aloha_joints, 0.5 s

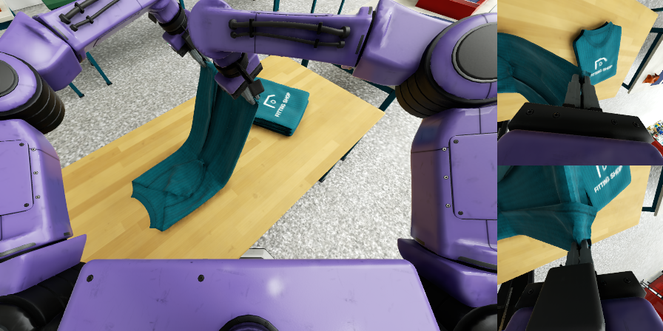R joints 122 5 73 80 -39 -117 65, 528 -9 1145, 29 -31 -90, 61 -67 43, 6. L joints 115 22 63 53 -29 -81 -90, 697 143 1146, 28 -31 -91, 61 -67 42, 8. Torso joints 789. Base. Head 0 60. Camera 117 0 1488, 50 0 -87, 0 -100 0
[2.015, 0.387, 1.105, 0.933, -0.507, -1.415, -1.574, 0.09, 2.127, 0.092, 1.282, 1.395, -0.689, -2.048, 1.143, 0.06, 0.789, 0.000, 0.000, 0.000, 0.000, 1.048]

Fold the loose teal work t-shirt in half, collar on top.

[2.041, 0.472, 1.092, 1.051, -0.534, -1.374, -1.569, 0.08, 1.937, 0.089, 1.505, 1.408, -0.737, -2.324, 1.374, 0.08, 0.789, 0.000, 0.000, 0.000, 0.000, 1.048]
